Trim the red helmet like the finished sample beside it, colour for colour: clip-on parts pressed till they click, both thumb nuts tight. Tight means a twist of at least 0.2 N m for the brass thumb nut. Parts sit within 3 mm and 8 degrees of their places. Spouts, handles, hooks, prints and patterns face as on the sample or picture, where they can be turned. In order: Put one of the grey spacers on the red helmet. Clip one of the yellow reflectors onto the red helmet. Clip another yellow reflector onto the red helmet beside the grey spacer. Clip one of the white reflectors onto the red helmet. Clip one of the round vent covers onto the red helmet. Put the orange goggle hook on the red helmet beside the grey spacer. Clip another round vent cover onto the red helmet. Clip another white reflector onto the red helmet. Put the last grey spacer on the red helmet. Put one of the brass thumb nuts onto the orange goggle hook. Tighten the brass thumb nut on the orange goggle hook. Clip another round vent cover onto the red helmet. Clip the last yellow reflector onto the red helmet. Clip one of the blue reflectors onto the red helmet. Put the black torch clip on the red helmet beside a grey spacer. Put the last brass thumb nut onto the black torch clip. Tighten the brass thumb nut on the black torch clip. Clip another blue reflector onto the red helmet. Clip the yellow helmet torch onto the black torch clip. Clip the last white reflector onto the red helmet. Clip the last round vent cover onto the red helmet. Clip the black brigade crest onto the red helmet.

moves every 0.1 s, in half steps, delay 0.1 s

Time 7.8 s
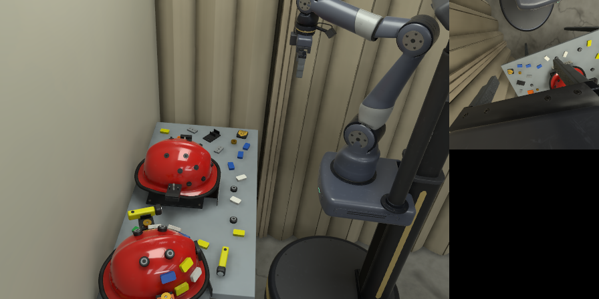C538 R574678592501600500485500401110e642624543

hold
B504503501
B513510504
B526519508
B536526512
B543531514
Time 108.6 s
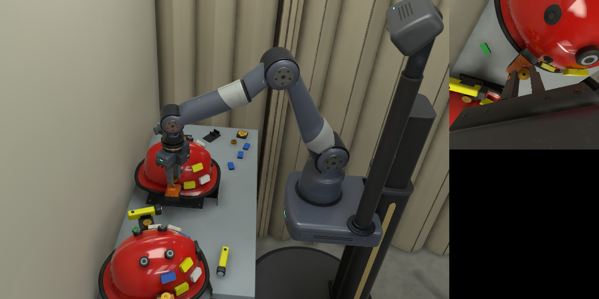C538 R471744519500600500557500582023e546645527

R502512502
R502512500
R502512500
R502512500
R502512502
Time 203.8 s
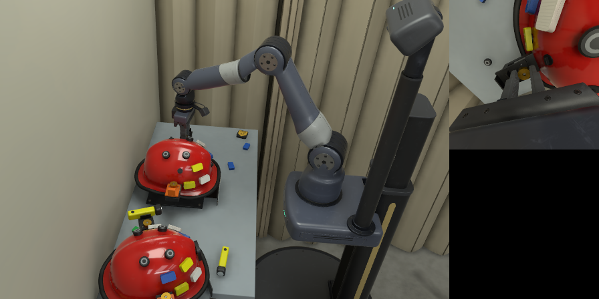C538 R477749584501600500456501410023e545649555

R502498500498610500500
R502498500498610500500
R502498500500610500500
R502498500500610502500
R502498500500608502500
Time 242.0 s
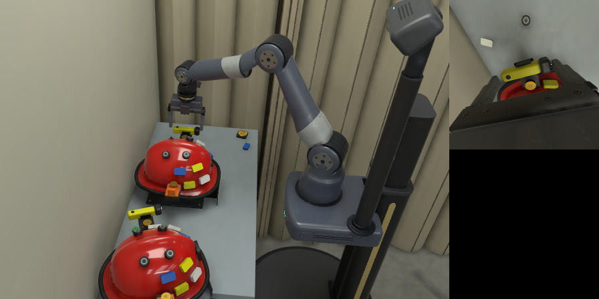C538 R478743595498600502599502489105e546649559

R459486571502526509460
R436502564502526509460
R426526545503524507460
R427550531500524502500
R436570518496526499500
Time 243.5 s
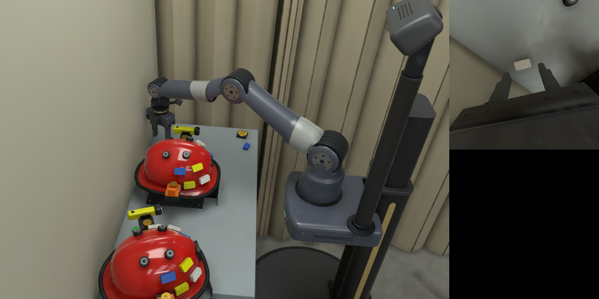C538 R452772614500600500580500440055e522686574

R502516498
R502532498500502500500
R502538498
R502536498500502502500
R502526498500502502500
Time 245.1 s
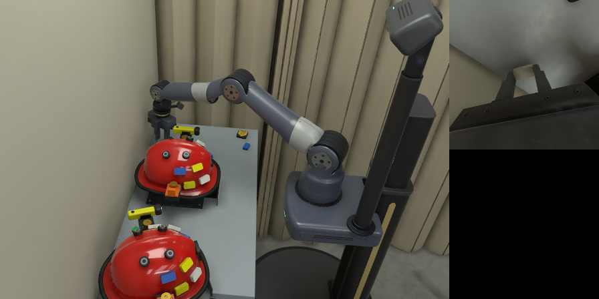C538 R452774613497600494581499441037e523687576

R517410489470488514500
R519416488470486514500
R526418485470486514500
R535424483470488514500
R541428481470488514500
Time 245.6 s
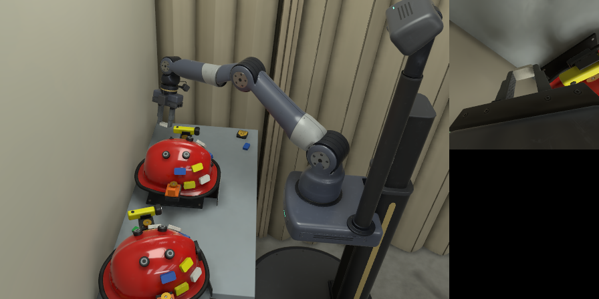C538 R457751610487594467588495452037e531678580

R548434476468488513500
R552442471468486513500
R560454462470486514500
R564466455471488512500
R560482442470488514500
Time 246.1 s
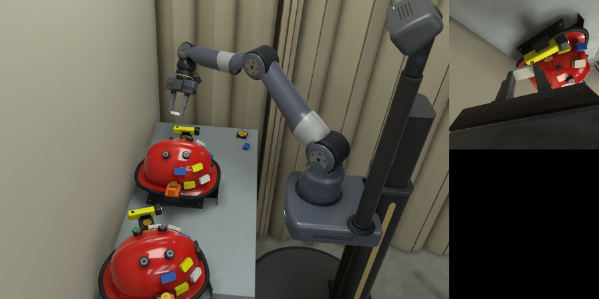C538 R469735603482579441593495464037e541667582

R552500432470486514500
R540516425473488512500
R523524423475488511500
R509526434479490510500
R501524451484492507500
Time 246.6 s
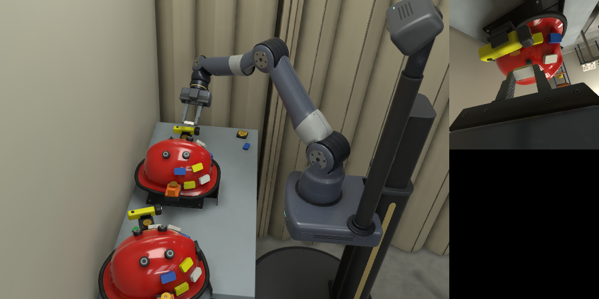C538 R481736585481558421597499476037e546661580

R500514473
R500502490
hold
R502498500
hold
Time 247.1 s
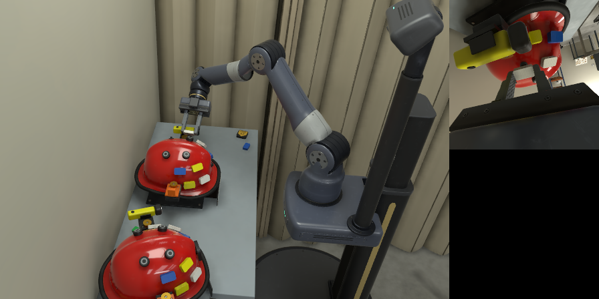C538 R481739578482551416598500479037e544662580

hold
R499506487498500502500
R496514474
R495514476
R499508485
R501506488
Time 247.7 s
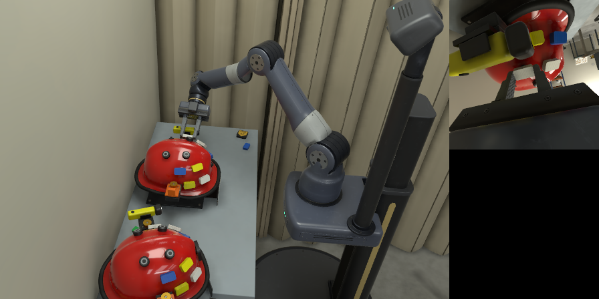C538 R480741574482550416598500479037e543663579

R501504488
R500502492
hold
hold
R500504492
R499508485
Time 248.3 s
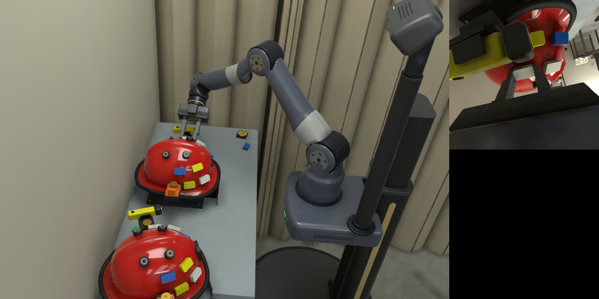C538 R480742573482550416598500479037e542662578

R499512479
R497514475
R497514475
R499514477
R499508485
R501504494
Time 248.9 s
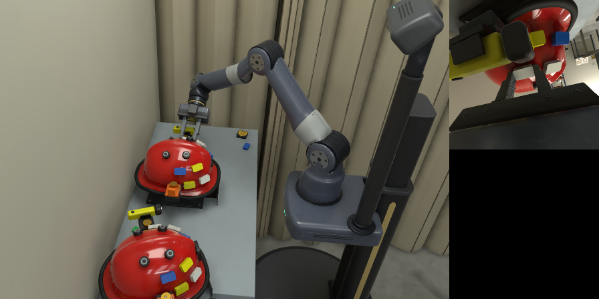C538 R480742572481550416598501479037e542662578

R502500500
R503496503
hold
hold
R502496500500500500510
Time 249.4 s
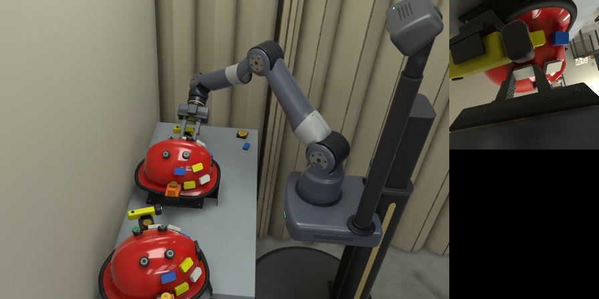C538 R480742572482551416598500479037e542662578

R502498498500500500506
hold
hold
hold
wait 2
R506488520502500498500
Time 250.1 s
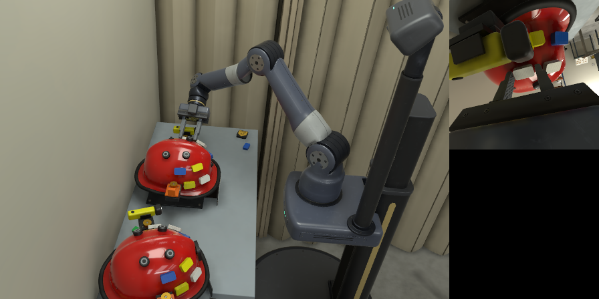C538 R480742573482551416598500479043e542662578

R509478541507504497500
R514474565516508493500
R517476578523512491500
R520488584527514488500
R520502584529516488500
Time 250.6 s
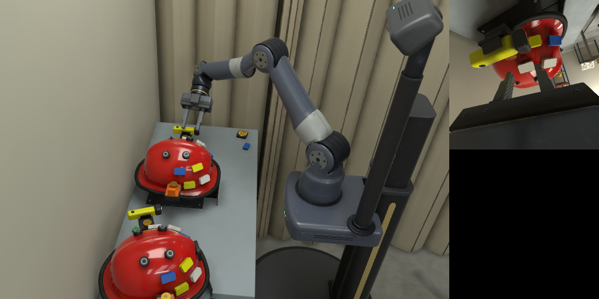C538 R482738585480560422597498474043e547660580

R519520580529516488500
R518534576530516486500
R516548567530516486500
R515558561530516486500
R513568550529516488500
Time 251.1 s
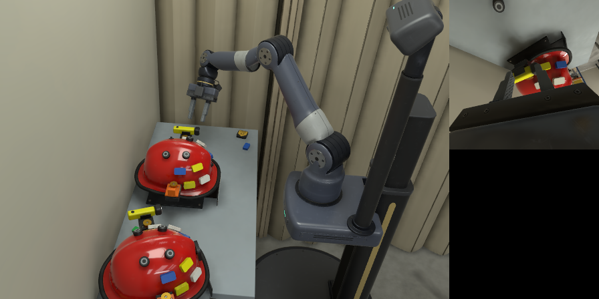C538 R487744606479581445591496459043e550659583

R511574541529514488500
R507578532530514486500
R503578521527514488500
R502568511523512491500
R500550502516508493500
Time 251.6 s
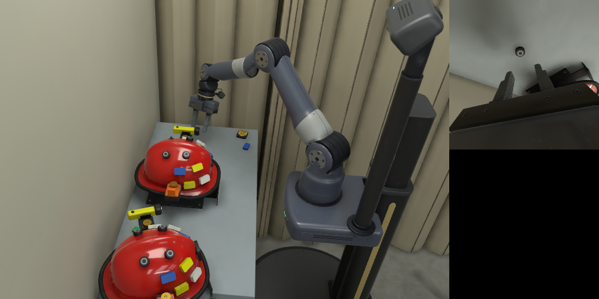C538 R489765617483594471584498446043e547662583

R500526500509504498500
R500508498
hold
R500498498
hold
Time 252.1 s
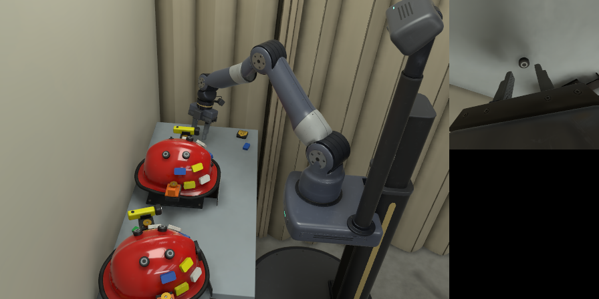C538 R489772618485596478582500443043e545664583

hold
R499516496
R496534491500500498500
R494540488
R494534490
R497526493
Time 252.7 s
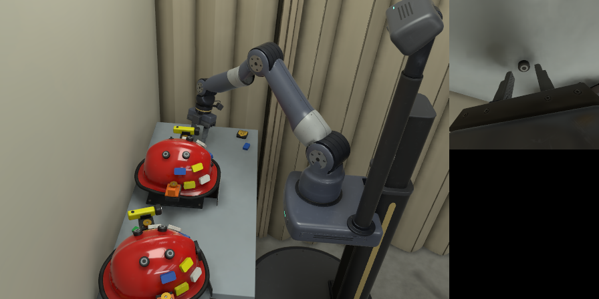C538 R488778616486597478582499443043e543667584

R499518494500500500460
R499510496500500500460
R498504498502500502460
hold
R502500498500500500500
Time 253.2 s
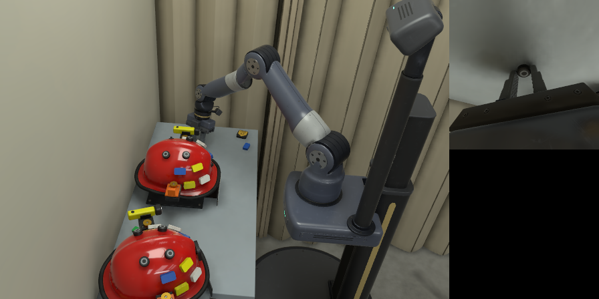C538 R487782615485597479582500443025e541669584

hold
hold
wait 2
R500478498498502500500
R500452498
R497426493494502499500
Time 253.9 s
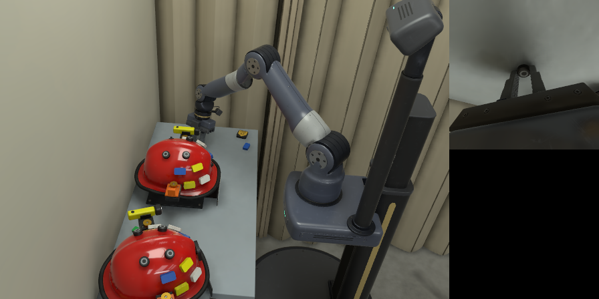C538 R487781615486596478582499443024e541668584

R495412487489504495500
R492404480487506495500
R489402475484506496500
R486402470484506496500
R483404465485506495500
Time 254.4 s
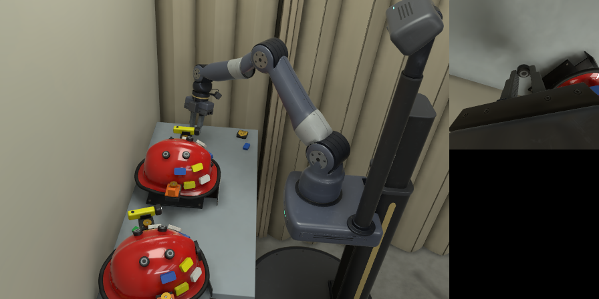C538 R485758611487595470579492440024e546660579

R480406461483506494500
R479408456483508494500
R474412451483508494500
R472418444483506494500
R469426438482506496500
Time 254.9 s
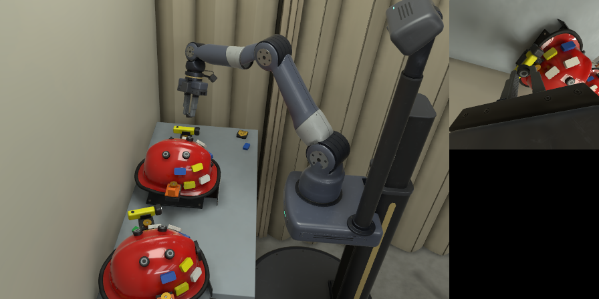C538 R479733600490590457574478436024e547655573

R465434429482506496500
R461454419483508494500
R460478413483508494500
R465510418484506496500
R474534426486504497500
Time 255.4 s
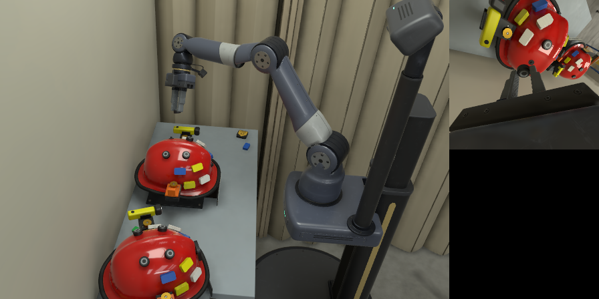C538 R469719580491583445568465436024e544654567

R486542445490504498500
R496536464494504499500
R502520484
hold
hold
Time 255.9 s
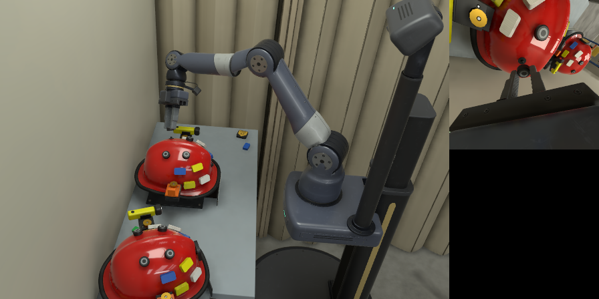C538 R465728567491578439565458437024e540656564

hold
hold
R504510493
R505522489
R505520489
R504514493
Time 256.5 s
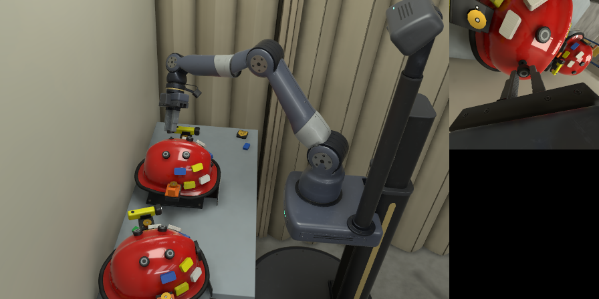C538 R465730566491579439566458437024e540655564

R504510493
R504510493
R503506495
hold
hold
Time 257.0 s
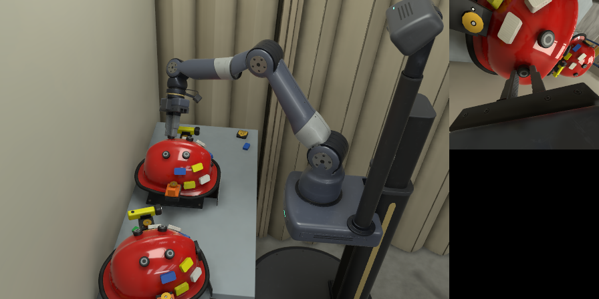C538 R466733565491579439566458437024e540655563

R503506495
R504512491
R503518488
R504524484
hold
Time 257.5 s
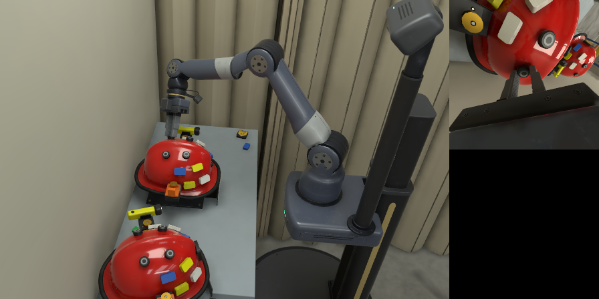C538 R466734564490578439566459437024e540655563

hold
R504514491
R503504497
R502498498
R502494500
hold
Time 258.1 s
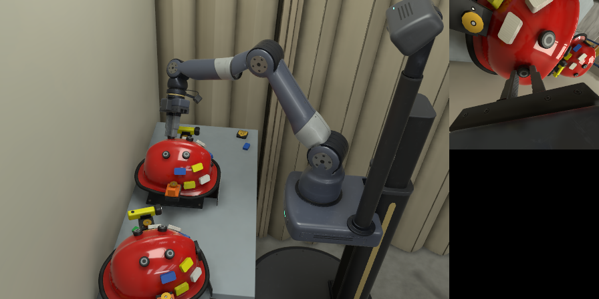C538 R466734564491579439566459437024e540655563

R502492500
hold
hold
R502494500500500500510
R502496500500500500507
hold
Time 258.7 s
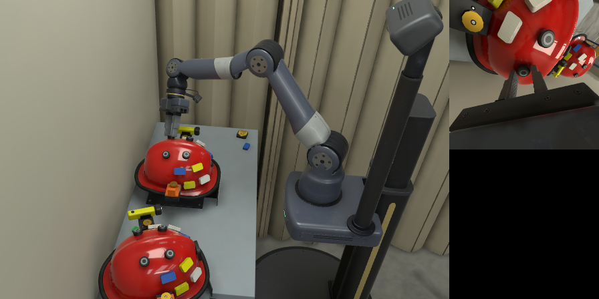C538 R466733564491579439566459437033e540655563

hold
R502500498
R502500498
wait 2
R501482513500502498500
R506466530503504495500
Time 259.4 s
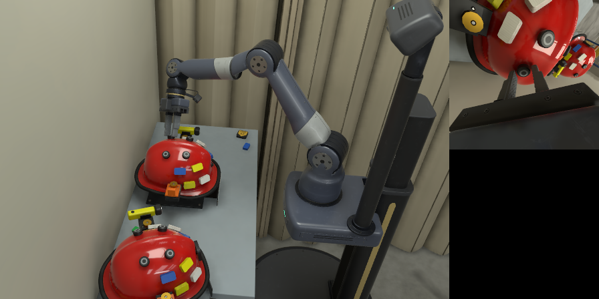C538 R466733564491579439566459437031e540655563

R522472556508510490500
R541488575512514484533
R553506584515518479500
R559520585515520477500
R560528579516520475500
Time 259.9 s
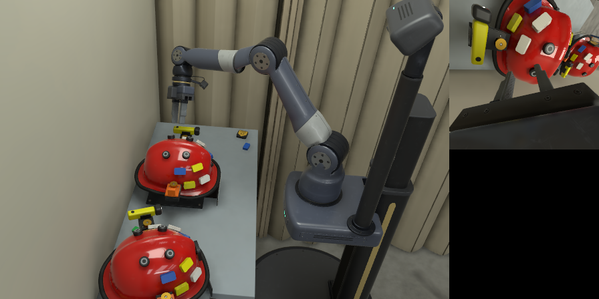C538 R473729580495585447553457427046e543655567

R561532575516520475500
R558532570518518475500
R556534568518520475500
R555534566518520475500
R557536564518520475500
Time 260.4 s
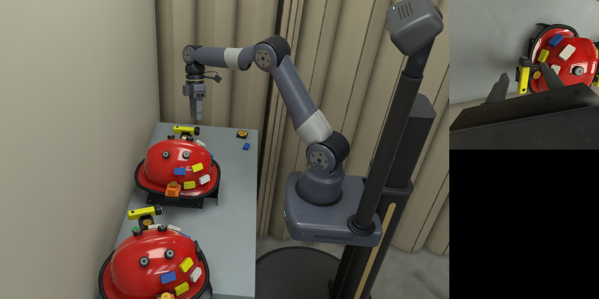C538 R488737601506591460529460413064e546656573

R558536562515520477500
R558538562516520475500
R558538560518520475500
R559540558518518475500
R562542561518520475500
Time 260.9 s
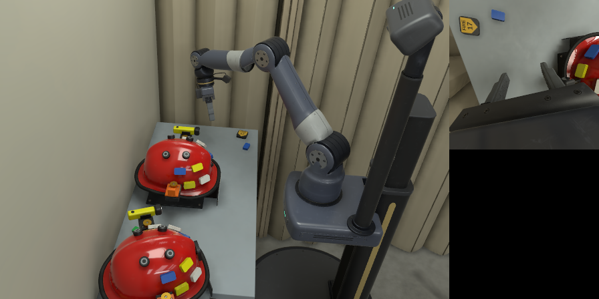C538 R503748618521594472503470405064e547660580

R561546559517520477500
R564548560517520477500
R565550558516520475500
R564554551515518477500
R560554542515516481500
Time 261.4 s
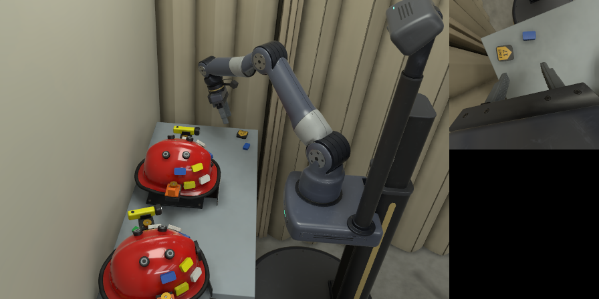C538 R522762636540590481477489403064e547670591

R549548529512512484500
R535538516509508488500
R520522504
R506506499502502498500
hold
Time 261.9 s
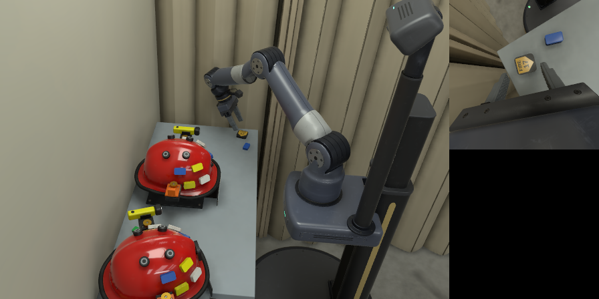C538 R532772641548586484469500405064e547675595

R500498498
R503500497
R510514494
R516528491
R521532490
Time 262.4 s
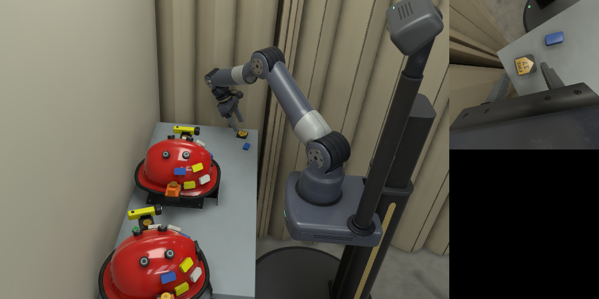C538 R533774641548587484468500405064e547675595

R519530490
R516524493500502500500
R512516494500502500460
R507508497500500500460
R505504497500500500460
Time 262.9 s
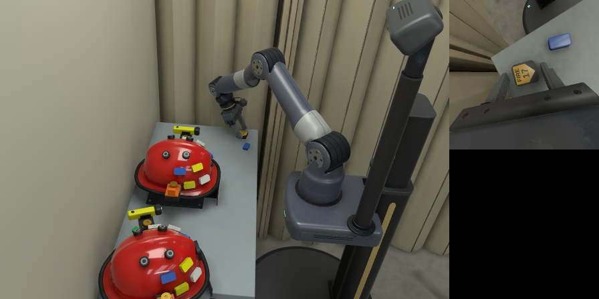C538 R536781639548586484468500405060e547676596

R502502498500500500460
R502502498500500500490
R500502498500500500490
R500502498500500500490
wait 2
R499478496504500501500
R494452492508498502500
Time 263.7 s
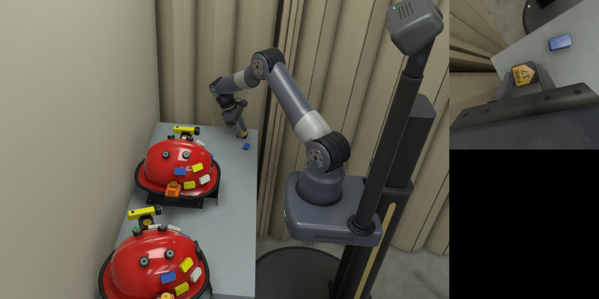C538 R537781639548586484468500405047e547676597

R483424484517494498500
R475414474525492491500
R469410464529492488500
R470416460532492487500
R472424461534492487500
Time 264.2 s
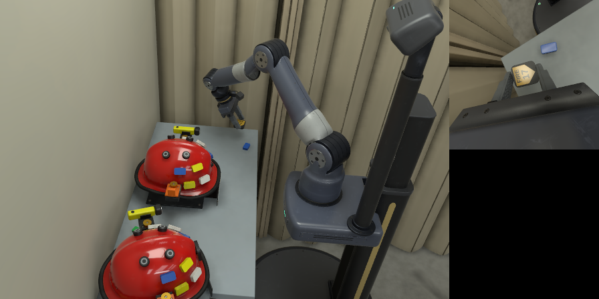C538 R531761633553585505474521406047e547659580

R474430461533492489500
R476440462533490491500
R478446460535490491500
R478450460534490493500
R480454461534488493500
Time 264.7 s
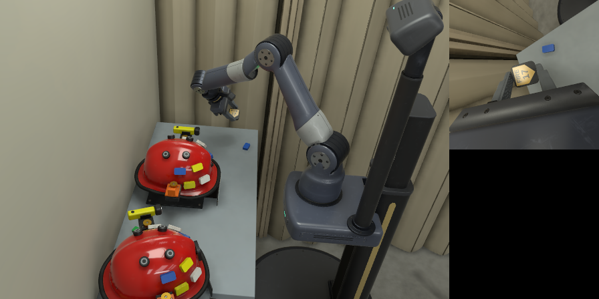C538 R524744622558573536486553416047e547650563

R481458459534486495500
R483464457533486497500
R483468457533484499500
R483472459533482499500
R485476458533482499500
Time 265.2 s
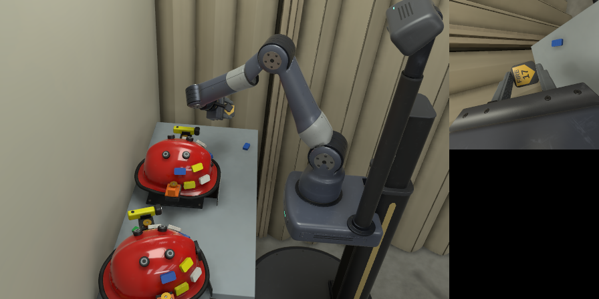C538 R519734612554557562496575434047e547646552

R487480458531480501500
R487482456528478502500
R487486456528476502500
R489490457526476502500
R489492457526474502500
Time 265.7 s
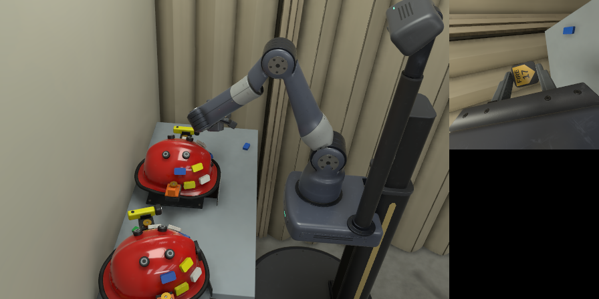C538 R514729601539536585506591458047e547645541

R491494459524472503500
R493498459522470503500
R495502460520470504500
R493504457520470504500
R493506459518468504500
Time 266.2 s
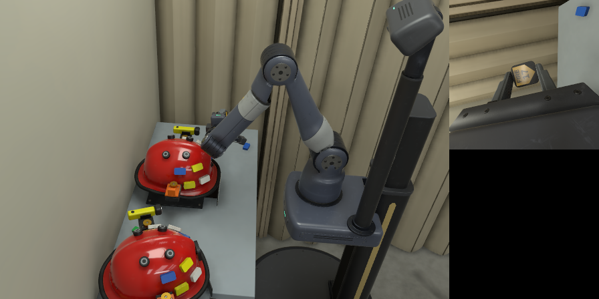C538 R511728588510515598511598484047e545645530

R495510460514466503500
R497512460512466503500
R497512458512466503500
R499514459510466502500
R499518459508464502500
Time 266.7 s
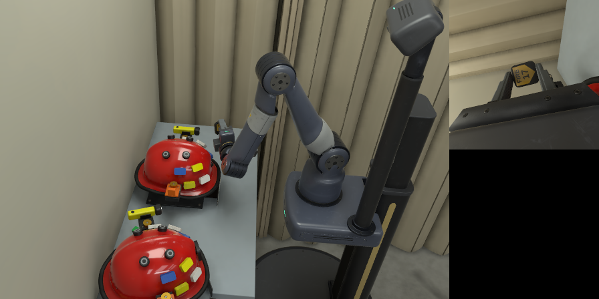C538 R509731577481503598511599500047e543648523

R501520459504464501500
R501522457502464500500
R501524457500462500500
R503528458497462497500
R506530456495464497500
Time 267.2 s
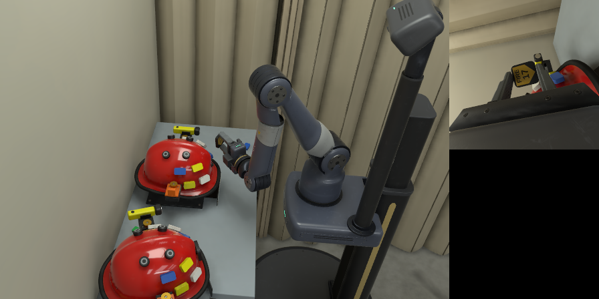C538 R509737565449498586509599507047e538653514

R508532457493466496500
R508536457489466495500
R509536459487468493500
R507532467489474495500
R504524474491482496500
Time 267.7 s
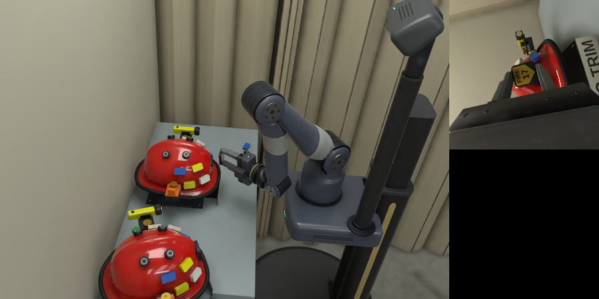C538 R511747552422508562512599501047e533662503

R501514486
R503504497498498500500
R502500502
hold
hold
